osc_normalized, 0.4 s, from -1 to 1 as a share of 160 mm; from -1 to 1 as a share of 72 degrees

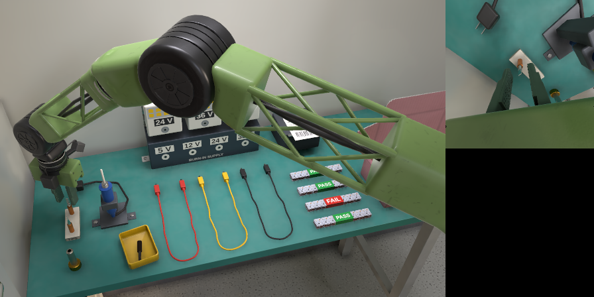R 1116 6 59, 0 0 -100, -98 -20 0, 30. Base. Camera 431 522 931, 32 -67 -67, -90 -43 0

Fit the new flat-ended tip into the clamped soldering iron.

[-0.001, 0.006, -0.236, 0.000, 0.000, 0.000, 0.43, 0.000, 0.000, 0.000]
